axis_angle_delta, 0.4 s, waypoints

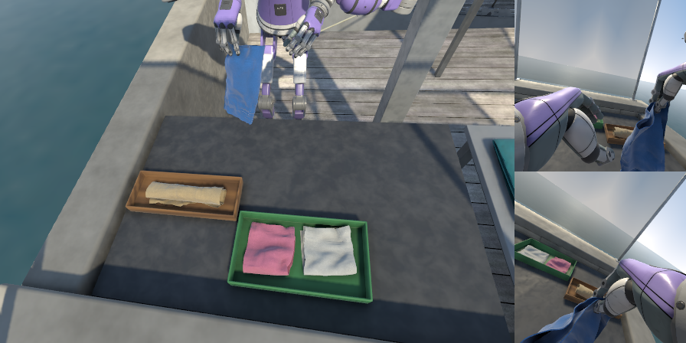R 588 -85 1153, 25 0 -97, 95 -20 24, 0, tips 13 41 125, 26 48 125, 2 51 127, -13 47 122. L 510 72 1113, 40 -69 -60, -91 -25 -31, 54, tips 15 -12 125, 21 -81 125, 4 -82 125, -13 -82 122. Base. Camera 1305 132 1647, -51 -16 -85, -13 99 -11

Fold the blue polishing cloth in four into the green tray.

right position: 0.0 0.0 0.0; gripper: 0.0; thumb: 0.5 2.8 -1.3; index: -0.7 -1.3 -0.6; middle: 0.2 -1.1 -0.6; ring: 0.0 0.1 0.0
left position: -0.2 -5.2 1.9; rotation: 0.00 0.43 0.90 8.0; gripper: 5.5; thumb: 0.0 0.1 0.0; index: 0.0 0.1 0.0; middle: 0.0 0.0 0.0; ring: 0.0 0.1 0.0
